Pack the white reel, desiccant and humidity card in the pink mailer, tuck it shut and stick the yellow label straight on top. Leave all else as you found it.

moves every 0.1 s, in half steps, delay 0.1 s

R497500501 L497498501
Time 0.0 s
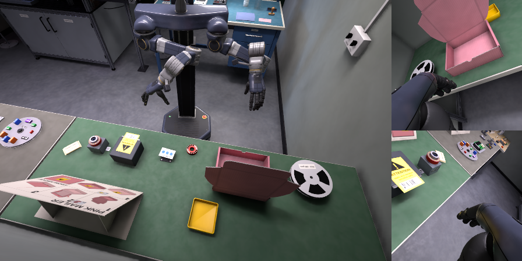C553 R450669420501600499400501500096t515488623i521606624m504606625r487607622l472604602e496645492 L570663420499600499490501599096t515512623i521394624m504394625r487393622l472396602e601660498

L494494504500498506500
L488490503500496515500
R498498504 L480488502502494527500
L471486501503492538500
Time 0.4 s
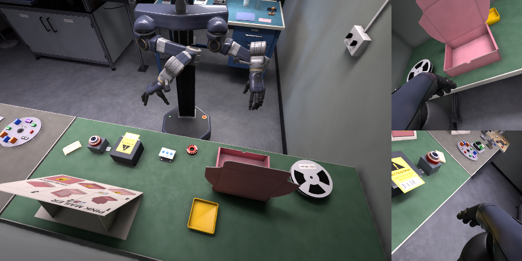C553 R450669420501600499400501500096t515488623i521606624m504606625r487607622l472604602e496645492 L568661420488599499487499599096t515512623i521394624m504394625r487393622l472396602e600662497

L462482501504492543500
L454480500503490545500
L448478500505490545500e487520486
L439474500504490547500e485520485
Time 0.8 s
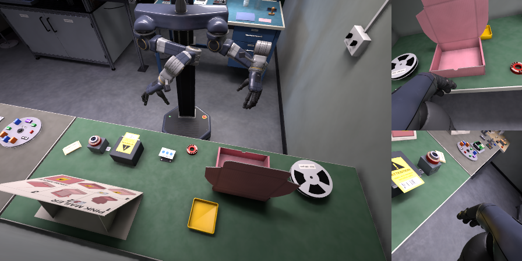C553 R450669420501600499400501500096t515488623i521606624m504606625r487607622l472604602e496645492 L557657420456590500482491598096t515512623i521394624m504394625r487393622l472396602e597666494

L432472502504490547500e481524483
L429472503505490545500
L436474503505490545500
L445478503505490544500
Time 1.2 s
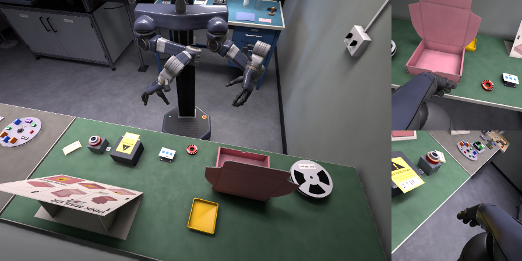C553 R450669420501600499400501500096t515488623i521606624m504606625r487607622l472604602e496645492 L542651419428569498479481596096t515512623i521394624m504394625r487393622l472396602e593672491

L458484502504492536500
L469490502502494527500
L481492503501496518500
L492496503
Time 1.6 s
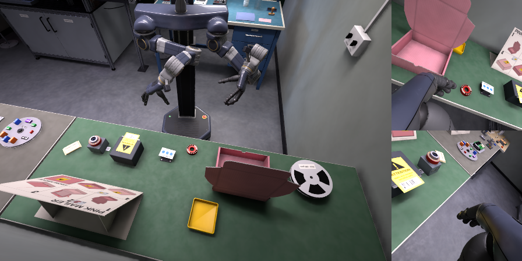C553 R450669420501600499400501500096t515488623i521606624m504606625r487607622l472604602e496645492 L535648419415552496479474594096t515512623i521394624m504394625r487393622l472396602e589678490

L497498503
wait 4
L496498505
hold
L497498503
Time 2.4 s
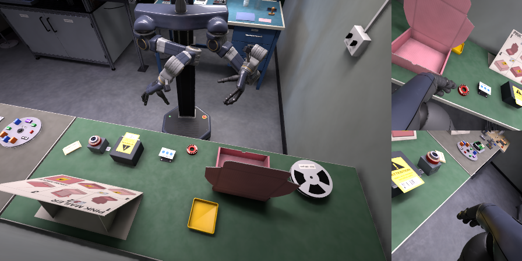C553 R450669420501600499400501500096t515488623i521606624m504606625r487607622l472604602e496645492 L535648420414552496479474594096t515512623i521394624m504394625r487393622l472396602e589678491

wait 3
R495498502
R491494501498500499500
R486490496496500498500e494506489
R481486494495498496500e492506483
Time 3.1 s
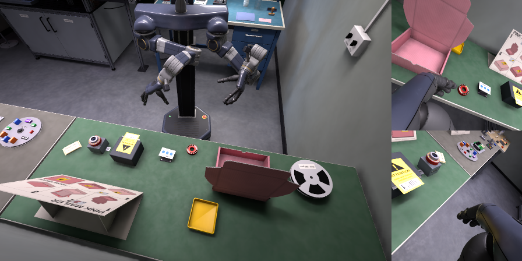C553 R449668419502600498400502500096t515488623i521606624m504606625r487607622l472604602e496645491 L534648420414552496479474594096t515512623i521394624m504394625r487393622l472396602e589678490

R473482493495498496500e491504481
R469474491493498497500e487508475
R463470489491496496500e484508471
R459466489491494496500e481508468
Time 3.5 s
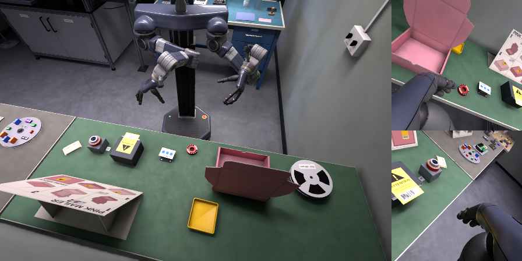C553 R443663416505600493400504498096t515488623i521606624m504606625r487607622l472604602e493647486 L534648420414552496479474594096t515512623i521394624m504394625r487393622l472396602e589678490

R453460489488494497500e478510465
R448454489486492498500e473512460
R446446490484490502500e470514459
R445440492481488505500e464516457
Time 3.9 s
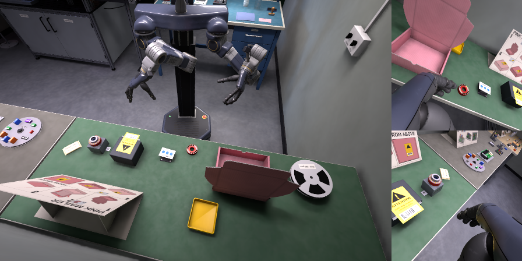C553 R432653413506598483401505491096t515488623i521606624m504606625r487607622l472604602e488649478 L534648420414552496479474594096t515512623i521394624m504394625r487393622l472396602e589678490

R443436496480484507500e459518454
R442430497480482511500e453516452
R444426500480480517500e453518456
R448420504479476524500e447518456
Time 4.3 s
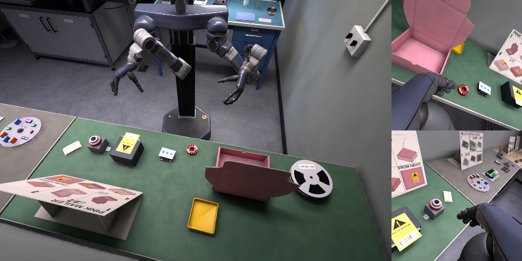C553 R420638411501595469403494478096t515488623i521606624m504606625r487607622l472604602e478652468 L534648420414552496479474594096t515512623i521394624m504394625r487393622l472396602e589678490

R456416507479474530500e439518455
R465414507479474534500e434520457
R480416502477472540500e431524462
R499418497475470544500e426528469
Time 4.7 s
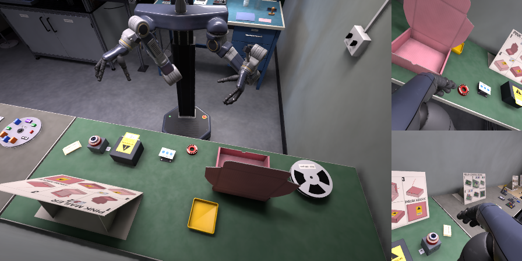C553 R413619411485587453414465462096t515488623i521606624m504606625r487607622l472604602e464657459 L534648420414552496479474594096t515512623i521394624m504394625r487393622l472396602e589678490

R523424488475466544500e423530472
R549438477478462543500e422532478
R570460469480458537500e424536485
R583482463483456530500e427536493
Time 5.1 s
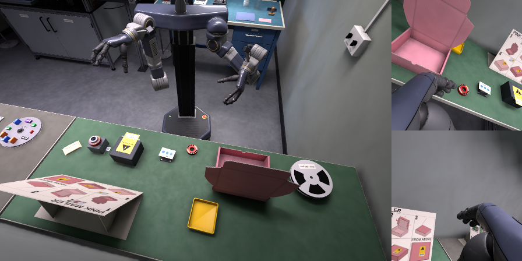C553 R422605406475571434444434450096t515488623i521606624m504606625r487607622l472604602e448663454 L534648420414552496479474594096t515512623i521394624m504394625r487393622l472396602e589678490

R587504463489454521500e427534497
R586522467493452512500e426532501
R573534472498454504500e425528503
R554540480503456497500e423524507
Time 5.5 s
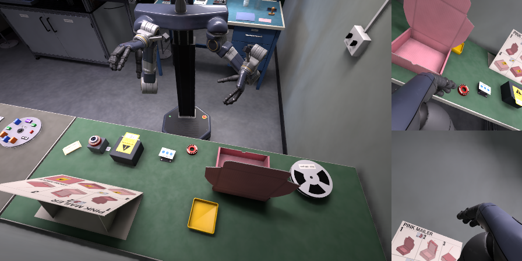C553 R441609398490565425471426440096t515488623i521606624m504606625r487607622l472604602e432669453 L534648420414552496479474594096t515512623i521394624m504394625r487393622l472396602e589678490

R533538488506460492500e420516510
R513532495506464485500e416514514
R497522503506466481500e414510518
R487514510507470479500e413504522
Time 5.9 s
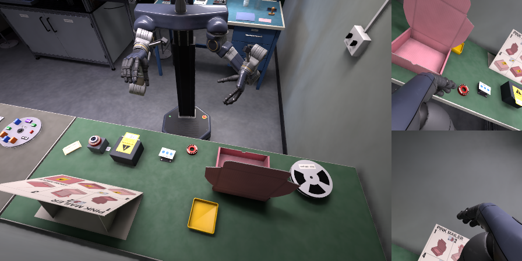C553 R447616396515568428484430430096t515488623i521606624m504606625r487607622l472604602e414672456 L534648420414552496479474594096t515512623i521394624m504394625r487393622l472396602e589678491

R485508515507472479500e411496525
R487504521508472482500e410488529
R494506526510474487500e410482533
R498512525513474490500e410474538
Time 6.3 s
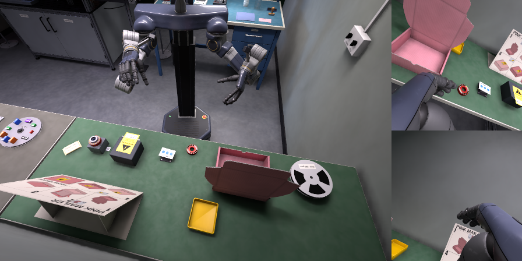C553 R446619400537569438491436423096t515488623i521606624m504606625r487607622l472604602e394670462 L534647420414552496479474594096t515512623i521394624m504394625r487393622l472396602e589678491

R500522526517476490500e411470545
R498532525522480490500e415466551
R494538526526482489500e423462554
R489544526531486489500e428462558
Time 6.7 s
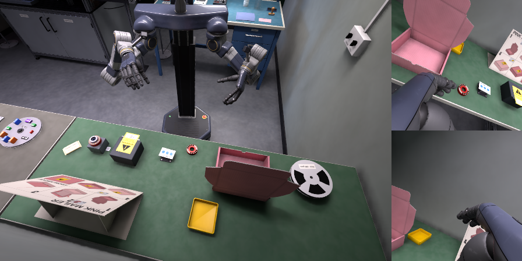C553 R446626406550575457501450414096t515488623i521606624m504606625r487607622l472604602e376662473 L534648420414552496479474594096t515512623i521394624m504394625r487393622l472396602e589678490

R483546525533492488500e436460560
R476546525535496484500e442462565
R472544525534498482500e447464569
R468540525533502479500e457464566
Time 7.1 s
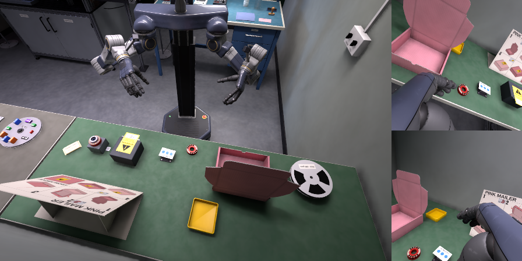C553 R442636412560577478500473404096t515488623i521606624m504606625r487607622l472604602e363654487 L534648420414552496479474594096t515512623i521394624m504394625r487393622l472396602e589678491

R464534524533506479500e465466561
R465530522531510478500e470470561
R465528520529512478500e475472559
R466522518526512479500e482470553
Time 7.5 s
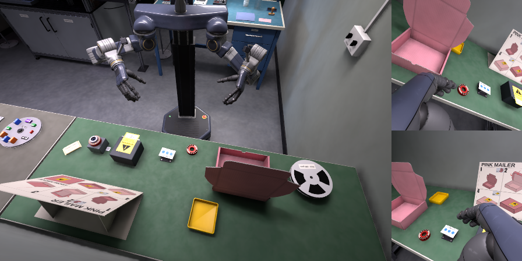C553 R435643416572569491491497400096t515488623i521606624m504606625r487607622l472604602e356647501 L534648420415552496479474594096t515512623i521394624m504394625r487393622l472396602e589679490

R465516516524512480500e486470548
R468516515521512481500e490474544
R470514514519512482500e492482540
R473508512515512485500e495482533
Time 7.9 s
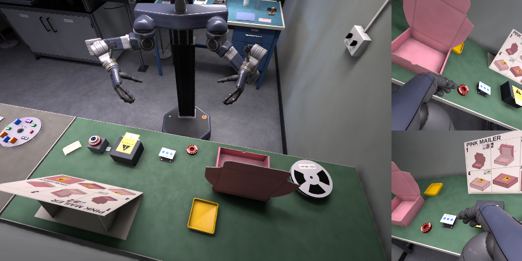C553 R428647419581559495483515403096t515488623i521606624m504606625r487607622l472604602e353642511 L534647420415552496479474594096t515512623i521394624m504394625r487393622l472396602e589678491

R476506510513510486500e495486526
R482504507509508489500e498488521 Le504496502
R487504505508506492500e498494514
R491502505504504495500e498490510
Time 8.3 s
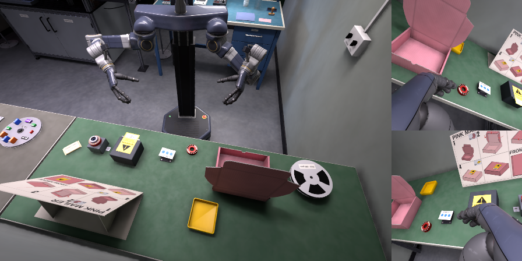C553 R424647421585552494478525406096t515488623i521606624m504606625r487607622l472604602e353639516 L534647420415552496479474594096t515512623i521394624m504394625r487393622l472396602e589678491

Re501498503
R499498502500502500500
hold
hold
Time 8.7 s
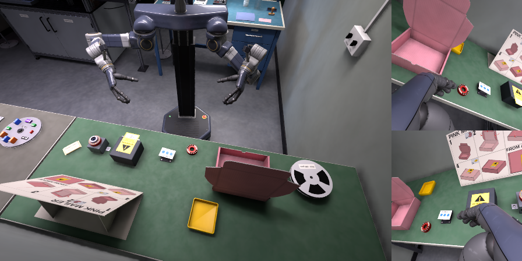C553 R424648421586551493477526406096t515488623i521606624m504606625r487607622l472604602e353639517 L534648420415552496479474594096t515512623i521394624m504394625r487393622l472396602e589678491

hold
hold
hold
R500498504
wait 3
Lt503498501i500498499
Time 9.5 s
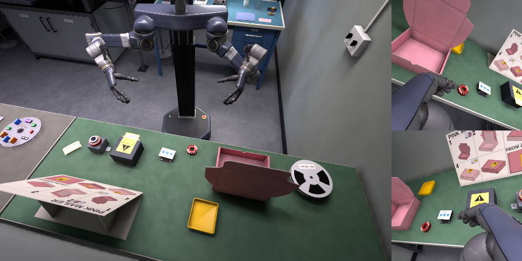C553 R424648421585551493477526406096t515488623i521606624m504606625r487607622l472604602e353639518 L534647420415552496479474594096t515512623i521394624m504394625r487393622l472396602e589678491

Lt530479502i501490496m500493499r500498499
Lt555449491i503474485m500482496r499488496l498496498
Lt554423470i505467477m500469489r497480491l494491493
Lt518413455i504473478m500469485r496469480l491485487
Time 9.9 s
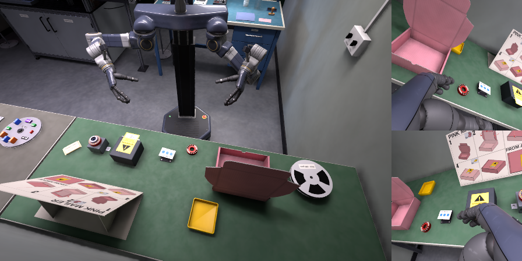C553 R424648421585551493477526406096t515488623i521606624m504606625r487607622l472604602e353639518 L534647420415552496479474594076t571464614i524372612m504374621r486381617l470393600e589678491

Lt488435461i503483483m500478486r496477483l491485485
Li501493492m501488490r498487489
Lt487488494m501493493r499494494
Lt494496498m500495495l498497496
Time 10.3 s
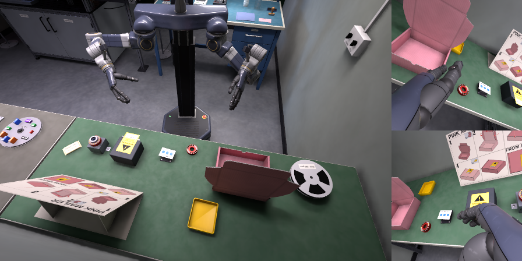C553 R424648421585551493477526406096t515488623i521606624m504606625r487607622l472604602e353639518 L534647420415552496479474594030t561400576i526359600m505350605r483357600l461380589e589678491

Rt504502501i500502499 Lt494497500i500499499
Rt531521502i501510496m500507499r500502499 Lt496498500i500499499m500498498
Rt555551491i503526485m500518496r499512496l498503498 Lt498498499i500499498
Rt553577471i505533477m500531489r497520491l494509493 Li501498497
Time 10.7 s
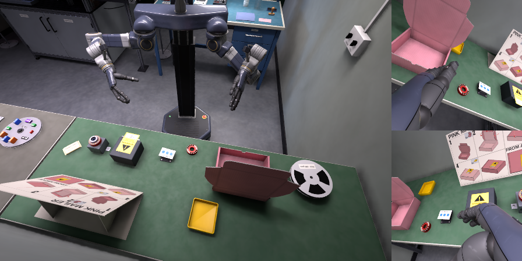C553 R424648421585551493477526406092t549509624i522616620m504615624r487611620l471605602e353639518 L534647420415552496479474594029t556397575i526359600m504347602r482355598l461380589e589678491

Rt518586455i505527478m500536480r496531480l490517485
Rt488565462i503517483m500523485r496524483l491516485 Lt501500500
Rt479535479i501507492m501511491l494510489 Li500497496
Rt486514492m501505495r499505494
